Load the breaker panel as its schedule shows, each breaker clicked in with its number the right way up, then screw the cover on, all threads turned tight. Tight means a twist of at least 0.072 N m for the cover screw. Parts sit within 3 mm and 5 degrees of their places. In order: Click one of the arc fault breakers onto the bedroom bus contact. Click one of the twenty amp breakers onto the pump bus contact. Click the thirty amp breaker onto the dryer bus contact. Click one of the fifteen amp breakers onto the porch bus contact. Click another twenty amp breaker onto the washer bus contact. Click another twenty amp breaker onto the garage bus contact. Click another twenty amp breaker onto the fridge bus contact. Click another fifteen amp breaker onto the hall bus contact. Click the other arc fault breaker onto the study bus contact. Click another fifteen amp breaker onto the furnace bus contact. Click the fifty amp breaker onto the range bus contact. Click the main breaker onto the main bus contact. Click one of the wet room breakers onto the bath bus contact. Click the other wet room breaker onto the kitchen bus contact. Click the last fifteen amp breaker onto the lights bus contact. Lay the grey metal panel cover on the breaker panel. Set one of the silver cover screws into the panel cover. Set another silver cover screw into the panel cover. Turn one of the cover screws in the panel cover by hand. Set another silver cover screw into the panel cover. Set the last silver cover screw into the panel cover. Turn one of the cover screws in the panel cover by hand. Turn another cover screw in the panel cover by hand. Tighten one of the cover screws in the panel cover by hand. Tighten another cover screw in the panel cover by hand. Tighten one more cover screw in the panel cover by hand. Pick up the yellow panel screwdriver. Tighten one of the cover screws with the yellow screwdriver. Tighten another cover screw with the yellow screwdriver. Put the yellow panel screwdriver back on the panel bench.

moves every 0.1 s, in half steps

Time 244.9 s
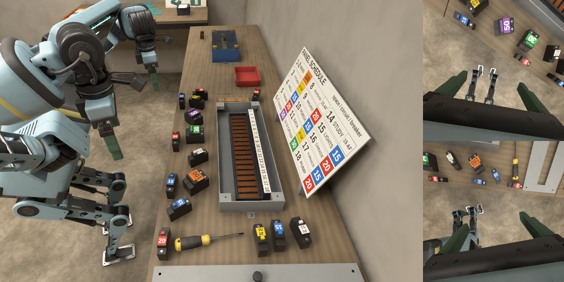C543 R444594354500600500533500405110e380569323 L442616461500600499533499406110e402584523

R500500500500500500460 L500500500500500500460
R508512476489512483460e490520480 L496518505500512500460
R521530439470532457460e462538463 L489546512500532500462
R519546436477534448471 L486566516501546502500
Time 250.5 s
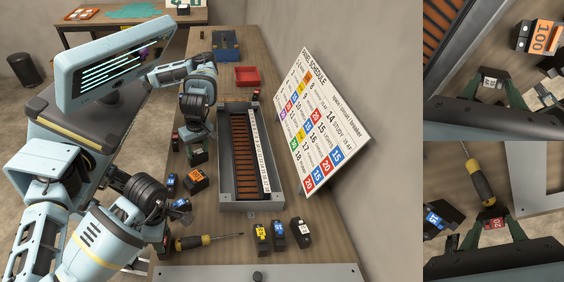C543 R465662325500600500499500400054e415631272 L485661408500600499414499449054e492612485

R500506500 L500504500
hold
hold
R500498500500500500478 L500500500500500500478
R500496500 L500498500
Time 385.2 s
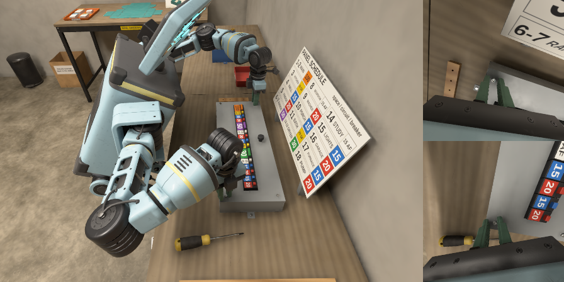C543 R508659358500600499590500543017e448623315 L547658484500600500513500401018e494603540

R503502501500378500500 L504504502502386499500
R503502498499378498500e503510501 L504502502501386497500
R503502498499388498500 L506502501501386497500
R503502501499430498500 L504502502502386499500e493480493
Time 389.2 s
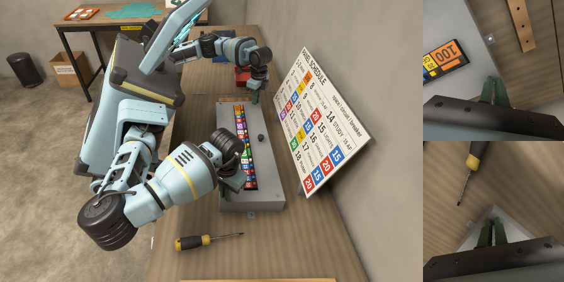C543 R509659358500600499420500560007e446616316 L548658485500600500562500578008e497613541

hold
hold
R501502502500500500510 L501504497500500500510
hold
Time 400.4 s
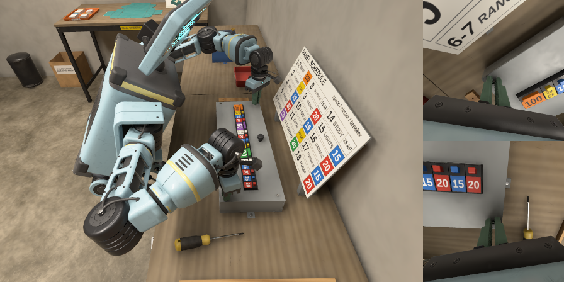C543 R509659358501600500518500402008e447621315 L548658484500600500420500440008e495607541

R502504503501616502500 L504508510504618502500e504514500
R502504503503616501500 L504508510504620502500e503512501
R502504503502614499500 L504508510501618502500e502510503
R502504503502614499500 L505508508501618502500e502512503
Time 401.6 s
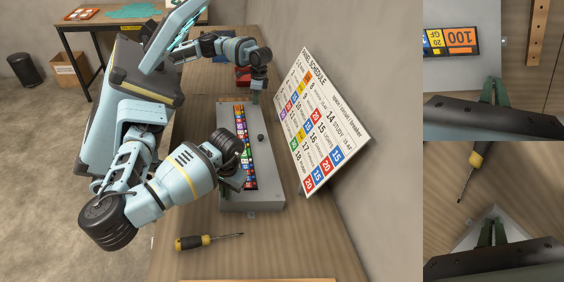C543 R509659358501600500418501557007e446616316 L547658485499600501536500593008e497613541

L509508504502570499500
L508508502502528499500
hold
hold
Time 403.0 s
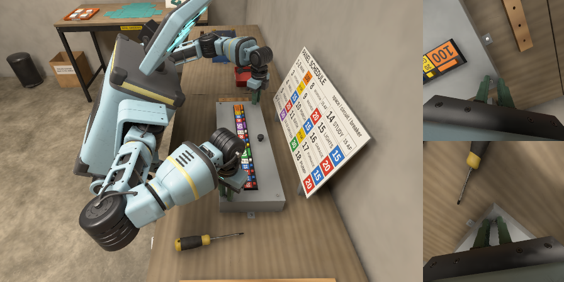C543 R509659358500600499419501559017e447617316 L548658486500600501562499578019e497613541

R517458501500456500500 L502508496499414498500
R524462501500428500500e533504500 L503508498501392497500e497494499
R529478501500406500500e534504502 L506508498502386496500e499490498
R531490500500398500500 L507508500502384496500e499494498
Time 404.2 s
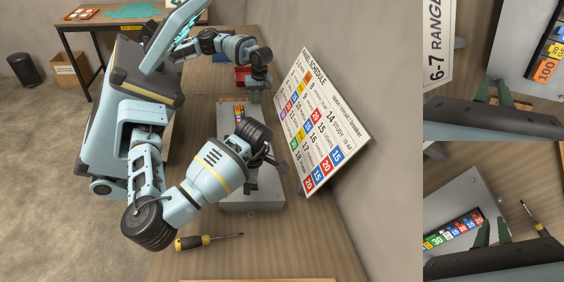C543 R526650358500600500485500401017e467623317 L548658485500600501401500485019e496609541

R529502501500394500500 L503508501501386497500e500490496
R529502498500394500500 L503508498501386497500e497492499
R532500498499396498500 L505508497500388496500e499492498
R532502498497396499500 L505508497500386496500e499492498
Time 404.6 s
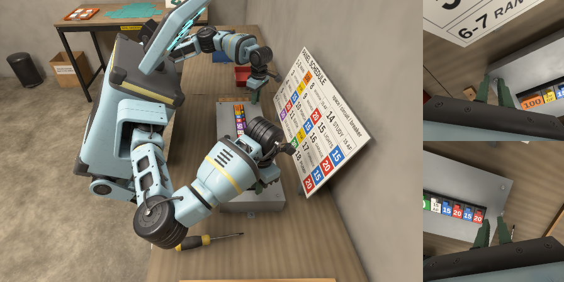C543 R532650358500600500558500419017e473625319 L548658486500600501444501417019e495606541

R531502500497394499500 L505508497501386497500e498488494
R531502500499394498500 L508508497502386496500e497490495
R531504500499394498500 L507508500502386496500e497488495
R532504498499394498500 L507508503501386497500e496488498
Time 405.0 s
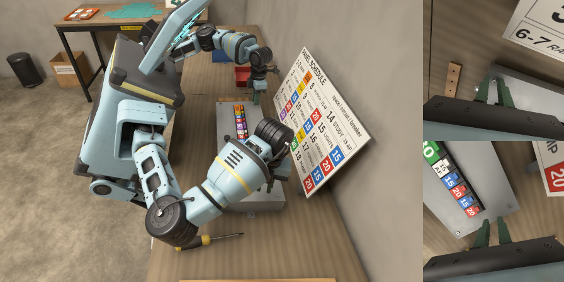C543 R538650358500600500599500483017e478627321 L547658485500600501524501403019e494603540

R532504501498396501500 L508508505501394497500e496488498
R532506501497394499500 L508508502501430497500
R529510501499394498500 L507508503
R528514499499396498500e513504506
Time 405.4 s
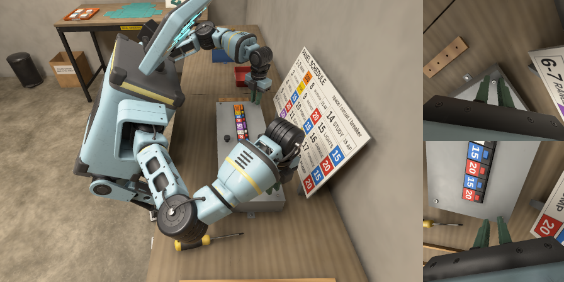C543 R544651358500600500582500557017e483629323 L548658485500600500568500427018e494602540

R526518500499394498500e514502508
R522520500499394498500e507502503
R514524500498402501500e504504502
R507524500498438501500
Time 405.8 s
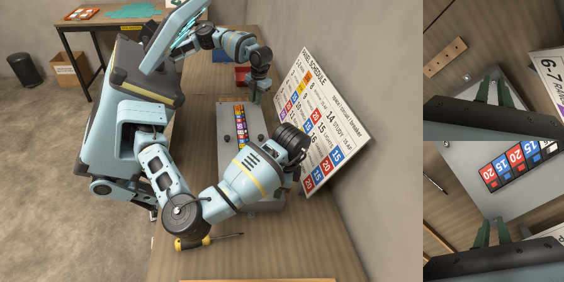C543 R548655358500600500521500598017e485630324 L548658485500600500568500427018e494602540

R504522502500476500500
R502516499
R502510499
hold
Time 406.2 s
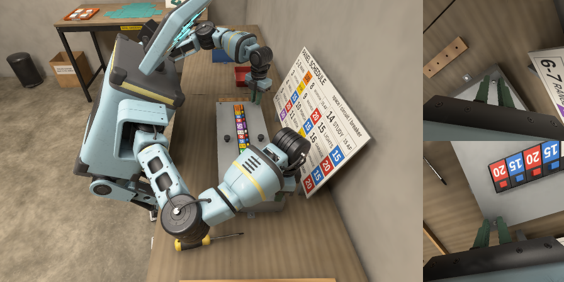C543 R548659357500600500510500599017e484630324 L548658485500600500568500427018e494602540

R501504502
hold
hold
R503504505500500500482 L503508501502500499482
R504504507500508500500 L503508498502508499500
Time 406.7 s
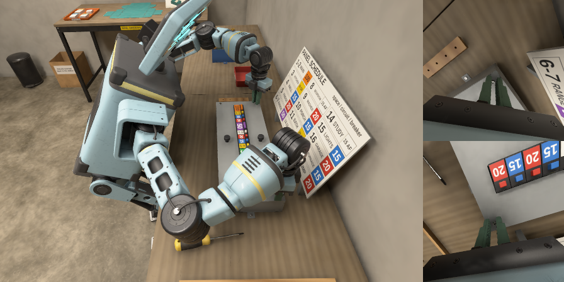C543 R548659358500600500510500599008e485630324 L548658485500600500568500427008e494602540

R503504505501550502500 L500508500503546501500
R503504501501596502500 L502508499501588502500
R503504501501618502500 L500508500502610503500e504512500
R503504501500622500500 L500508500502616503500e503512501
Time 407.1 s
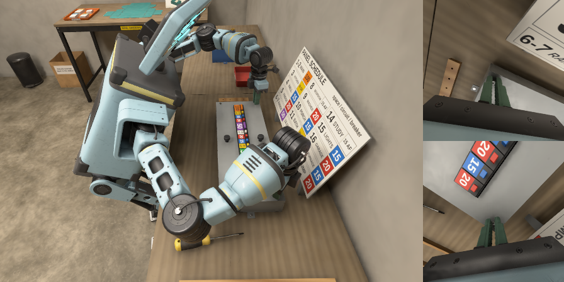C543 R548659358500600500562500579007e485631324 L548658485501600500523500403008e495604540

R503504501500624500500 L501508502502616503500e502516503
R502504499501624502500 L499508503502616503500e504516502
R502504499501622502500 L499508503502616503500e504514500
R500504500501622502500 L500508504504616502500e504514500
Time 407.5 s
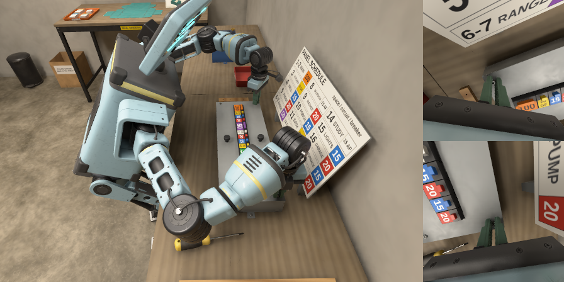C543 R549659359500600500600500490008e485631324 L548658484500600500435500424008e495606540

R499504498501624502500 L500508504504616502500e502516503
R499504498501624502500 L502508506504616502500e504514500
R499504498501622502500 L502508506502616503500e501510502
R497504499501622502500 L503508508501616502500
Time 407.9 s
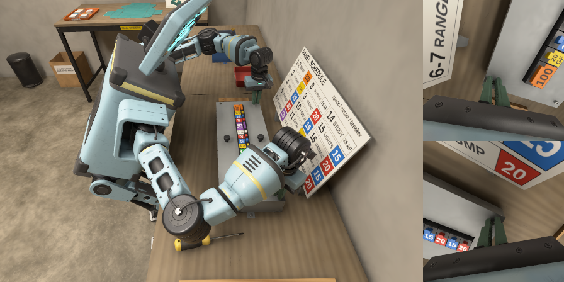C543 R549659358501600500555500417007e485631324 L548658484500600500400500497008e496608540

R497504499502624503500 L504508507503614501500
R496504500500624504500 L504508507503614501500
R497504502500622504500e499494498 L506508506501616502500e503508498
R497504502502622503500 L506508506501616502500e499506503
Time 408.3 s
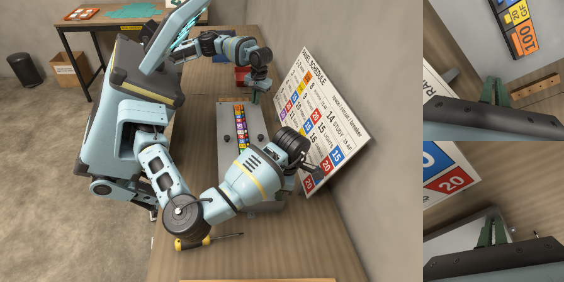C543 R549659358501600499469500405007e485631324 L547658484499600500430499572008e496611541

R497504502502622503500 L508508505502614499500e501508502
R498504504504622502500 L508508505500614500500e501508502
R498504504504622502500 L509508504500616500500
R498504504504624502500 L508508502500618500500
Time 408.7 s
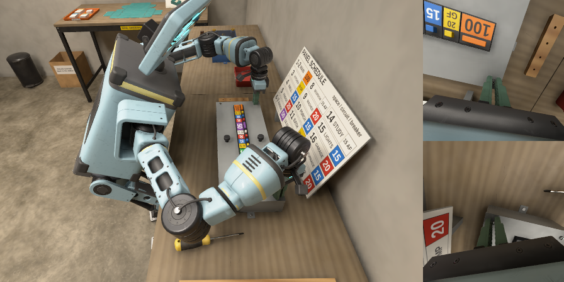C543 R549659358501600499407501464007e485630324 L548658485500600501506499600008e496612541

R498504504504624502500 L506508501500616500500
R499504506502622503500e499502498 L504508500501608502500e502506499
R499504506501622502500 L503508501501570502500
R500504504501614502500
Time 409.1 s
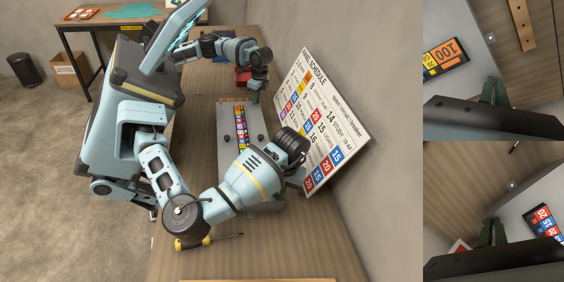C543 R549659358500600499413501550007e485630324 L548658485500600501561499579008e497613541

R500504504503572501500 L502508503500508500500
R500504504503528501500
hold
hold
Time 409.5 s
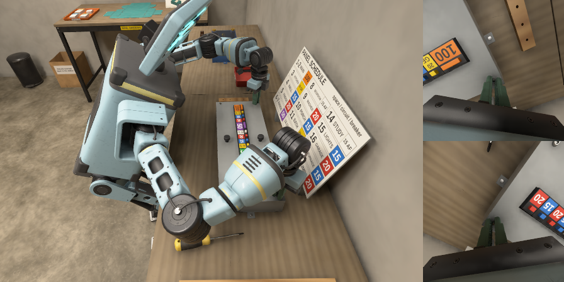C543 R548659358500600500426500567007e485630324 L548658485500600500562500578008e497614541

R502504503500500500510 L502508503502502499510
hold
R500504504
hold
hold
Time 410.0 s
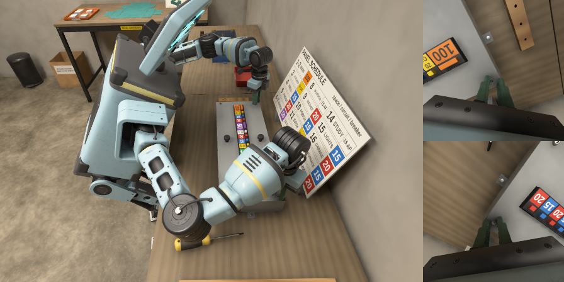C543 R549659358500600499426501567017e485630324 L549658485501600501562499579018e497613541

hold
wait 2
R501504502501494502500 L496506498501498502500
R501504502500452500500 L489490498501476502500
R500504500500408500500 L479474497500450500500
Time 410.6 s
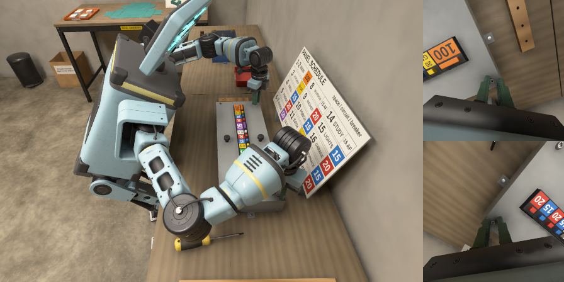C543 R549659359500600500422500563018e485631324 L548658485501600501559499581018e497613541

R499504498500388500500 L475470497499422498500e491474513
R500504496499384498500 L473482498499404498500
R500504496499382498500 L473494498500396500500
R501506497497382499500 L473498498500392500500e492488514
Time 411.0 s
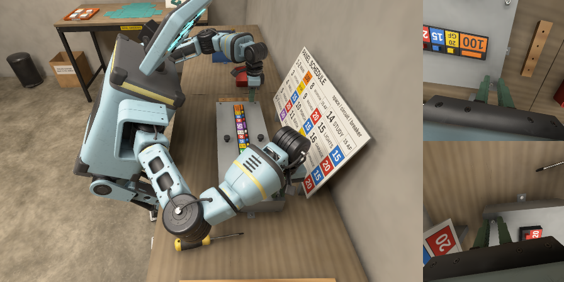C543 R548659359500600500403500476018e485631324 L542653485500600501494499600018e495610544

R502506496497382499500 L473498498499392498500e491480515
R502506496499382498500 L473498498501394497500
R502506496499382498500 L473500498500394500500
R503506498499382498500 L476502499500392500500e491486513
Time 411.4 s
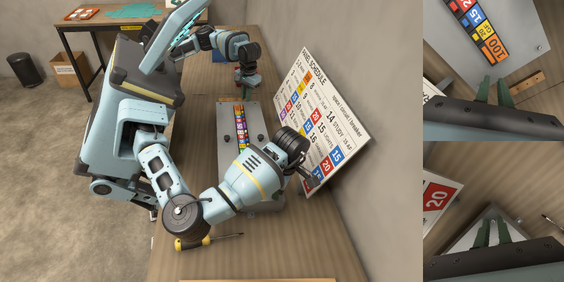C543 R548659359500600500446500416018e485631324 L536653485501600501432500573018e493606548

R506506498499382498500 L476502499500392500500e489478512
R505506497499382498500 L473500498500394500500
R504506500499382498500e495494496 L473500498500394500500
R504506500501380497500 L476500499501392497500
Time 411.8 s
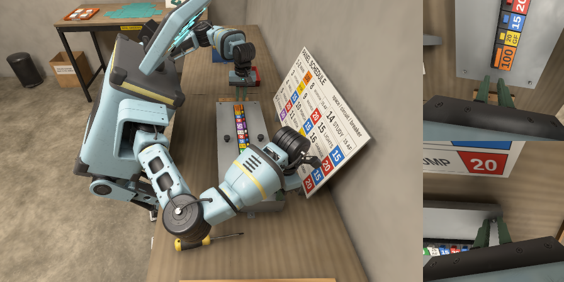C543 R548659358499600499539500408017e485631324 L530653485500600500400500493018e491602550

R504506500501380497500 L476500499502392499500e487474509
R503506501499382498500 L474502500500394500500e485472510
R503506501499382498500 L474500500499394498500e485472507
R501506497497382499500 L473500498499392498500e485474507
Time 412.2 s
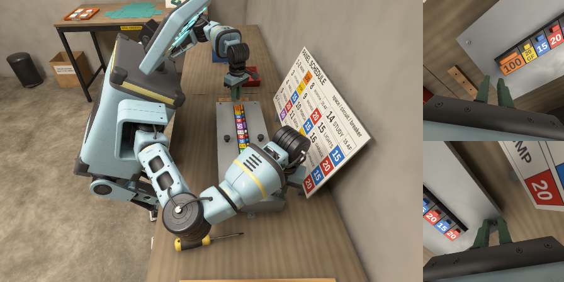C543 R549659359500600500596500471018e485630324 L524653485501600501434501425018e488597552

R500506493497382499500 L472500497500392500500e484472505
R501506494499382498500 L473500498500394500500e483470504
R501506494499382498500 L474500500500394500500e482468502
R501506494497382499500 L475500497500392500500e481468500
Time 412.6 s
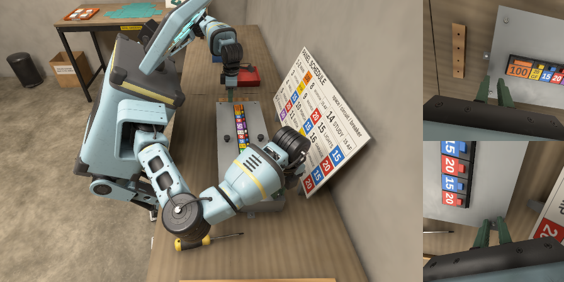C543 R548659359500600501584500554018e485630324 L518653485500600500507500400018e484590553

R502508496497382499500 L475500497500392500500e480466498
R503506498499390498500 L473500498500394500500e478464495
R505506497501430497500 L474502500500394500500e477462493
R506506498501472497500 L476504499502394499500e476462492
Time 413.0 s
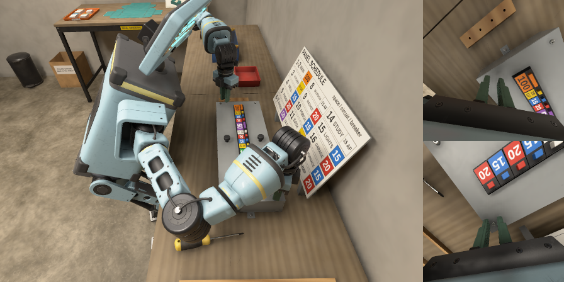C543 R548659358499600500528500596017e485630324 L512653484500600500576500435018e480582552

L478508500501394497500e476462489
L482512497500400500500e480468487
L490516499500436500500e493488493
L497518499500476500500e507508503
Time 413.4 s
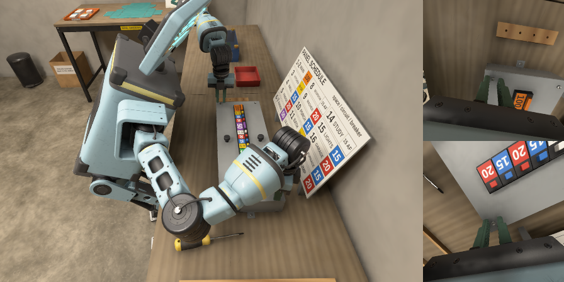C543 R548659358500600500525500597017e485630324 L508656484500600500600500495018e476576549

L500516500e513518509
L502512499e510518508
hold
hold
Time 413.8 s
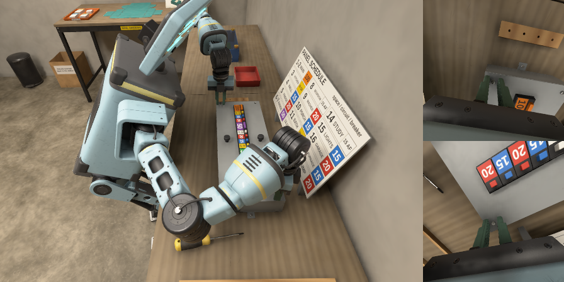C543 R548659358500600500525500597018e485630324 L508658484500600500600500497018e478580551

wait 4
L502502499
hold
hold
R502506499500502500482 L502502499500500500482e505508504
R502506499502508499500 L501502497500508500500e511520510
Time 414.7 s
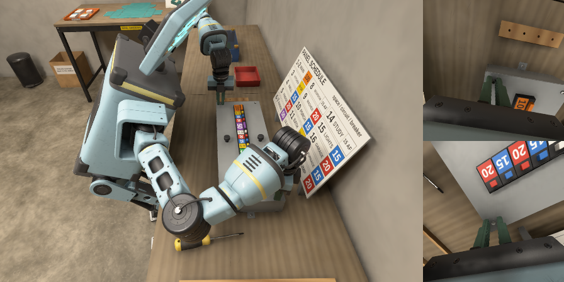C543 R548659358500600500526500597010e485630324 L508658484500600500600500496008e478580551

R503506501502548499500 L502502499500548500500e518536517
R503506501501592502500 L501502497499590503500e529562527
R503506501501614502500 L501502497499610503500
R502506499501620502500 L501502497498614501500
